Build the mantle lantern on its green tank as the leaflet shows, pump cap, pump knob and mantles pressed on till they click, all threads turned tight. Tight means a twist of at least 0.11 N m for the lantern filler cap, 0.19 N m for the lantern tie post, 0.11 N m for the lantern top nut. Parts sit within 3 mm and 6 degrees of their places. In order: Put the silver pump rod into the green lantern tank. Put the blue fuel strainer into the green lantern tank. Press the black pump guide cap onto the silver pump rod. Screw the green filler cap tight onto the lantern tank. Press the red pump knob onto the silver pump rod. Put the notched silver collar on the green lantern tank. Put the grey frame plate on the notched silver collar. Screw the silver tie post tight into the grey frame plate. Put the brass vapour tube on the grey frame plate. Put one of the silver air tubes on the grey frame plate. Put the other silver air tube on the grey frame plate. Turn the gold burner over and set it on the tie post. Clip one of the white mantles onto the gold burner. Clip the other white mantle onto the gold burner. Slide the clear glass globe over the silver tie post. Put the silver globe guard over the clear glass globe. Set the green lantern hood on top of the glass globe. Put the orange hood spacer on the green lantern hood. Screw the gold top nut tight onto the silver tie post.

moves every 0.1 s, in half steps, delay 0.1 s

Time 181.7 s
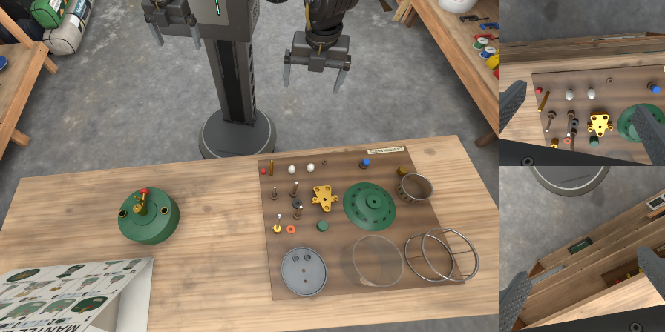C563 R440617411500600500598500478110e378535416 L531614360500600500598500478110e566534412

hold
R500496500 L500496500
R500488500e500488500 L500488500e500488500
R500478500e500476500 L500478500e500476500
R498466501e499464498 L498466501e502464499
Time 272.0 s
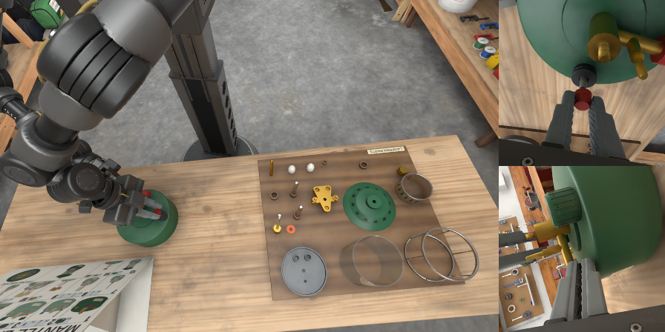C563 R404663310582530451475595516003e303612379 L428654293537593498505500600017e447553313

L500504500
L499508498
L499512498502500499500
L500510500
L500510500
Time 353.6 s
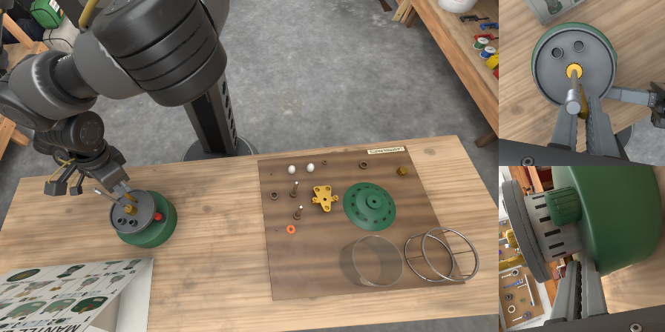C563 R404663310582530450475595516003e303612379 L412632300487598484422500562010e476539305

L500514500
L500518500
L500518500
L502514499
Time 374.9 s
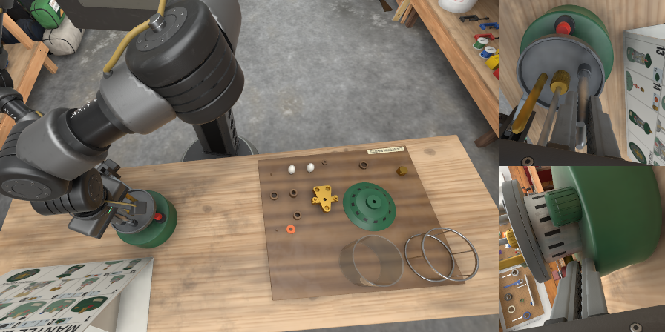C563 R404663310582530450475595516003e303612379 L414636286480598506468500405011e480546304

L502504499500502500540
L502504499500500500540
L499500498500500500540
L499498498500500500540
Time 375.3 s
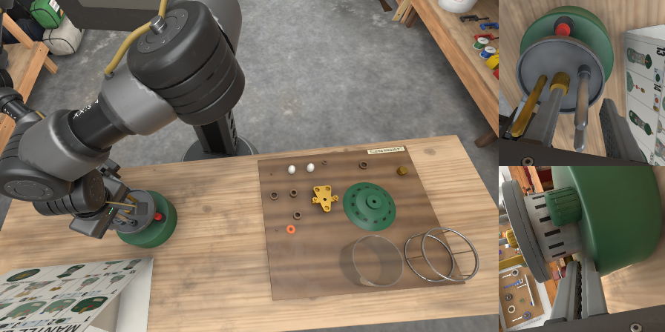C563 R404663310582530450475595516003e303612379 L414637286480598506467499406047e480546304

L500498500500500500538
L500500500
hold
hold
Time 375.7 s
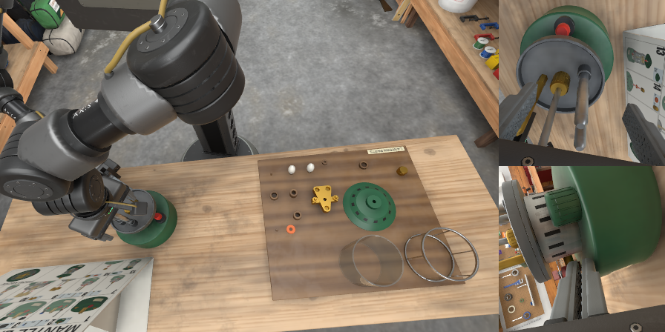C563 R404663310582530450475595516003e303612379 L414636286480598506467499406090e480546304

hold
R490498507 L500486500
R474484516503500501500 L500462500
R465454525516500491500 L517454503500504500500
R469418528536502473500 L551472510497512499500
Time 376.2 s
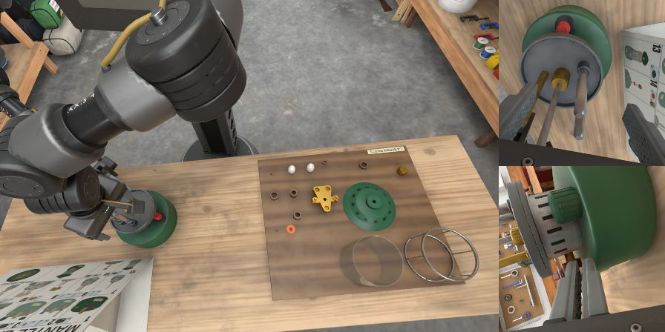C563 R400661312581531451475595517004e300611380 L414632285480598506467499406090e481544304

R475390527558502458500 L591496516495522498500
R483374525573498449500e448440506 L620516517494530496500e597488506
R485364525582496445500e453438504 L634528518494534496500e604492511
R484360527587494445500e459444508 L636532519494534496500e607498517
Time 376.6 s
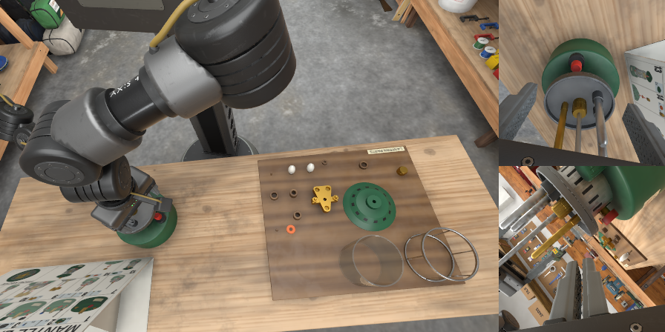C563 R395638317589523462502583556004e290601383 L433632289483598505452497412090e495541305

R482366528585492450500e465452510 L634532522494532496500e605502522
R481372526580490454500e471458509 L634532524493534494500
R484388523570490461500e479468507 L632530523493534494500
R489404518560490468500e484474508 L634532520494534496500
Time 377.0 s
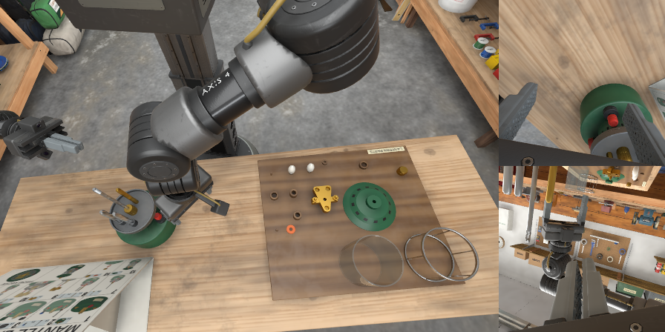C563 R392612322596510476519535592004e282591385 L460638293487599504432494427090e517540309

R491424513547490474500 L634532520496534495500
R493444510534492482500 L634532520496532495500
R496466506521496488500 L633532520495532494500e595528558
R497484503510498493500 L634532522495534494500e594532565
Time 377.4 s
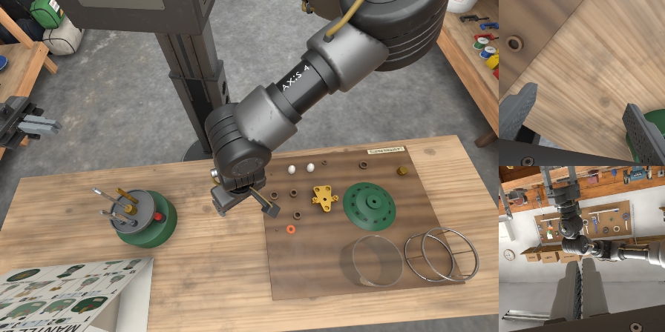C563 R390598325599501483517503598004e279587386 L487645297491600503417494445090e537542318

L634532522496534495500e590534571
L635530521496534495500e582522572
L633532520496534495500e570522571
Re500502500 L630530519497534493500e561524571
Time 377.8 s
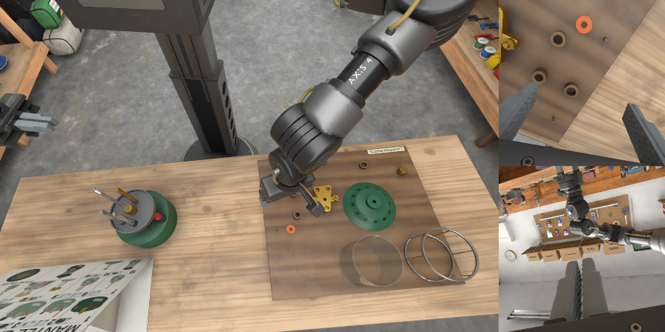C563 R390596325599500483517499599004e279587387 L514651301495600502406496466090e555548332

L618526516497530495500
L602524517497526495500
L581520513498522496500
L562514511498516496500
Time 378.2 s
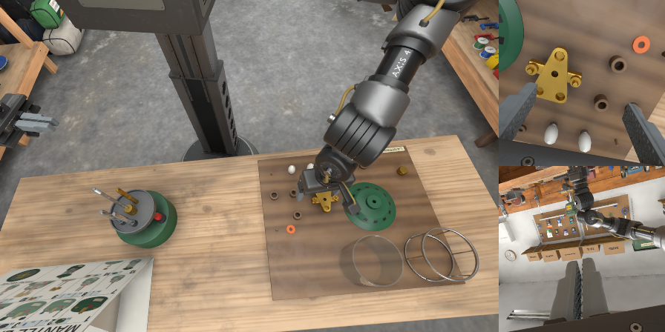C563 R390597325599500483517499599004e279587387 L537657305498600500401498486090e566552345

L540508506498510496500
hold
L504500500
L500500500500500500500
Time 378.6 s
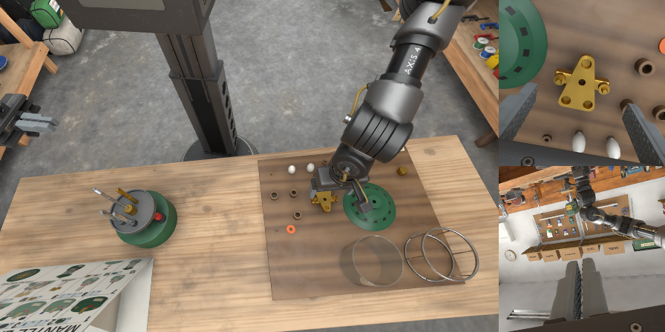C563 R390597325599500483517500599004e279587387 L545658306500600500400500492090e568553350

hold
L498502501
L498518501
L498536501
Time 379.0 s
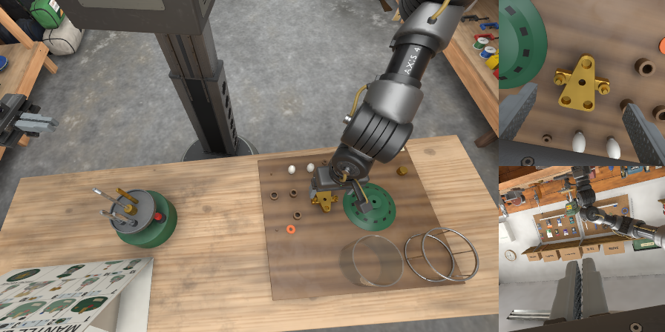C563 R390597325599500483517500599004e279587387 L544659306500600500400500492090e568553350

L500552500
L500556500
L500556500
L500548500
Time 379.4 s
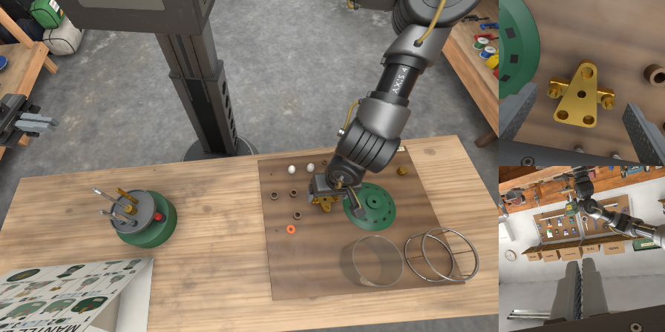C563 R390597325599500483517499599004e279587387 L544669306500600500400500492090e566557346

L501536502
L501524502
L500514500
hold
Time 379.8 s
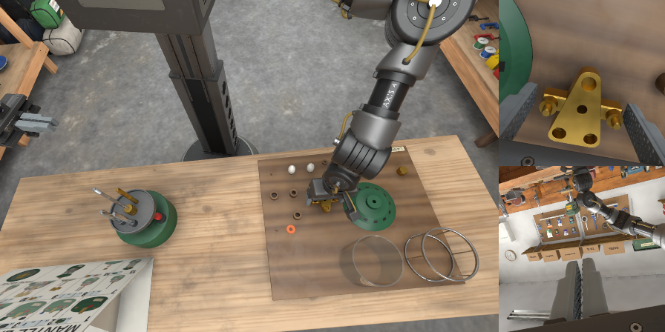C563 R390597325599500483517500599004e279587387 L544676306500600500400500492090e564561344

hold
hold
R500500500500500500540 L498498501500500500460
R500500500500500500540 L499498503500500500460
R500500500500500500540 L500500500500500500460
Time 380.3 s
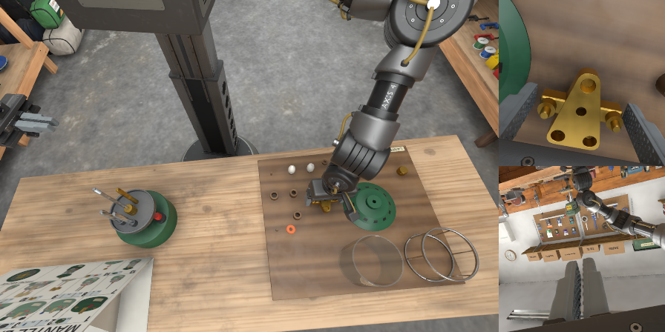C563 R390597325599500483517499599013e279587387 L544676306500600500400500492089e564561344

R500500500500500500540 L500500500500500500460
R500500500500500500540 L500500500500500500490
R500500500500500500540 L500500500500500500490
R500498500500500500533 L500500500500500500490
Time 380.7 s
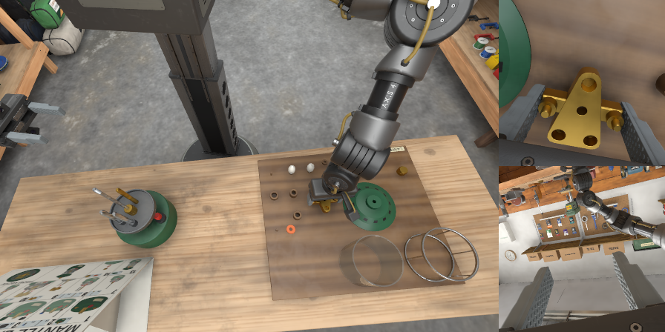C563 R390597325599500483517499599070e279587387 L544676306500600500400500492075e564561344

hold
hold
hold
R506500499 L500494500
R519500498 L500480500
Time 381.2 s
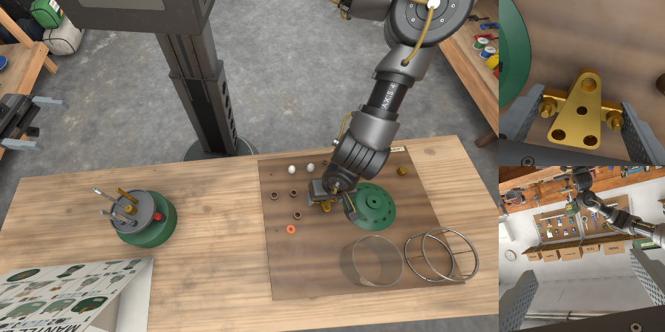C563 R390596325599500483517499599096e279587386 L544676306500600500400500492075e564561344

R523500498 L500470500
L500466500
L487462501500500504500
L467456504502502510500
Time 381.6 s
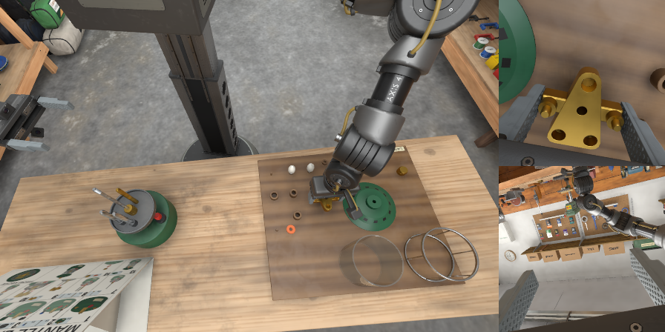C563 R393597324599500483517499599096e281588384 L544672306500600500400500492075e565559346

L437452507504504518500
L408450511506504528500
L387446512505506535500
L377442515505506540500e503486501
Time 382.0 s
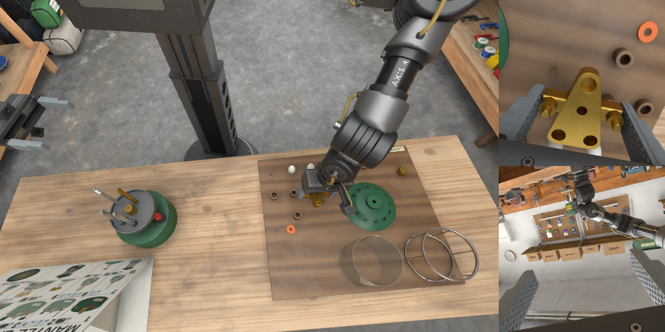C563 R393596325599500483517500599096e281588384 L533662307488599502401488494075e567556348

L371440515506506541500
L369438516507506543500
L369436516505506544500
R500500500 L372436515504506542500
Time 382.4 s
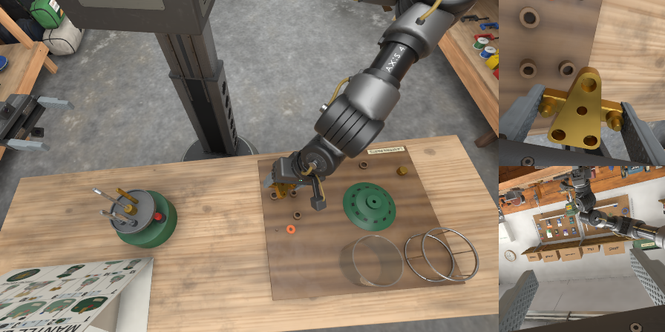C563 R393596325599500483517499599096e281588385 L507651310462592506408462497075e567554348

L371436515504506542500
L371436515504504542500e488502483
L369434516504504542500
L371432515502504543500
